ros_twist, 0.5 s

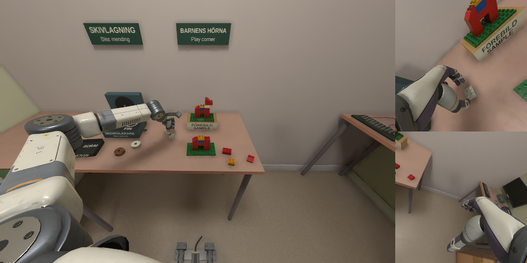R 400 -380 324, 0 0 -100, 100 0 0, 96, tips 15 -12 123, 21 106 124, 4 106 125, -13 107 122, -28 104 102. L 636 430 57, 0 0 -100, -96 -28 0, 44, tips 15 -17 125, 24 -76 125, 6 -76 125, -10 -40 66, -21 -39 59. Base. Head 23 39. Camera 129 34 553, 71 31 -63, 40 -92 0

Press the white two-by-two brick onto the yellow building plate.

right_twist: {linear: {x: 0.000, y: 0.000, z: 0.000}, angular: {x: 0.00, y: 0.00, z: 0.00}}
right_gripper: {position: 0.096}
right_thumb: {thumb_x: 0.000, thumb_y: 0.000, thumb_z: 0.000}
right_index: {index_x: 0.000, index_y: 0.000, index_z: 0.000}
right_middle: {middle_x: 0.000, middle_y: 0.000, middle_z: 0.000}
right_ring: {ring_x: 0.000, ring_y: 0.000, ring_z: 0.000}
right_little: {little_x: 0.000, little_y: 0.000, little_z: 0.000}
left_twist: {linear: {x: 0.001, y: -0.002, z: -0.040}, angular: {x: 0.00, y: 0.00, z: -0.02}}
left_gripper: {position: 0.041}
left_thumb: {thumb_x: 0.000, thumb_y: -0.008, thumb_z: -0.001}
left_index: {index_x: 0.000, index_y: 0.004, index_z: -0.001}
left_middle: {middle_x: 0.000, middle_y: 0.002, middle_z: 0.000}
left_ring: {ring_x: 0.000, ring_y: 0.000, ring_z: 0.000}
left_little: {little_x: 0.000, little_y: 0.000, little_z: 0.000}
cmd_vel: {linear: {x: 0.000, y: 0.000}, angular: {z: 0.000}}
head: {pan: 0.00, tilt: 0.00}
